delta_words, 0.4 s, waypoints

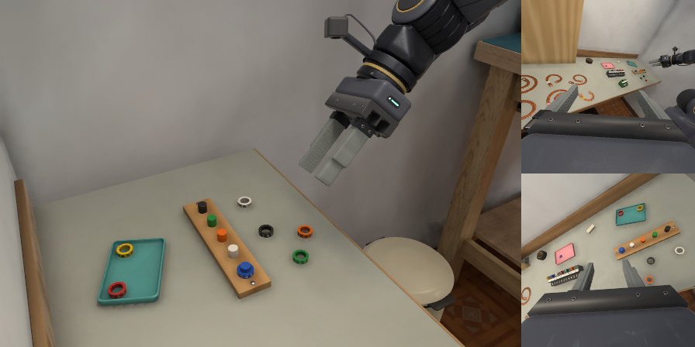R 71 291 461, -59 72 -37, -22 30 93, 53. L 566 194 -17, -92 32 22, 13 -28 95, 110. Camera 1224, 0 54 84, 100 0 0

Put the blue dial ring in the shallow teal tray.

R left 70 down 66 near 25 tipaway 12 cw 17 tipright 14 close 19 L left 1 near 1 tipaway 0
